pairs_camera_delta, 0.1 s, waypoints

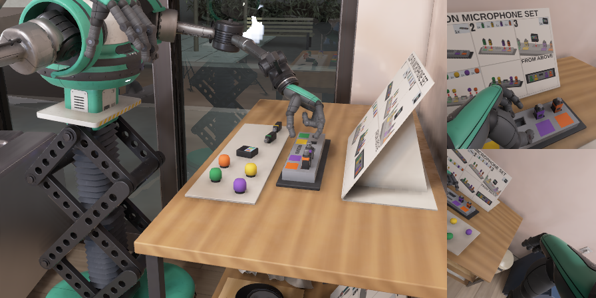R -174 -163 787, 1 94 34, 96 9 -27, 96, tips 15 -12 123, 21 106 124, 4 106 125, -13 107 122, -28 104 102. L 206 -40 1181, -12 97 -21, -96 -6 29, 28, tips 15 -17 124, 15 -77 125, 6 -43 73, -10 -40 62, -21 -39 56. Base. Camera 1312, -1 -94 -34

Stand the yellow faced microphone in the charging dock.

R: position x=+0 y=+0 z=+0 | L: position x=-10 y=-19 z=+55 rotation rx=+18.4 ry=+2.4 rz=-5.1 thumb thumb_x=+0 thumb_y=+1 thumb_z=+0 index index_x=+0 index_y=+1 index_z=+0 middle middle_x=-1 middle_y=+0 middle_z=+1 ring ring_x=+0 ring_y=+0 ring_z=+3 little little_x=+0 little_y=+0 little_z=+2 | base forward=+0 left=-1 turn_left=+0.0
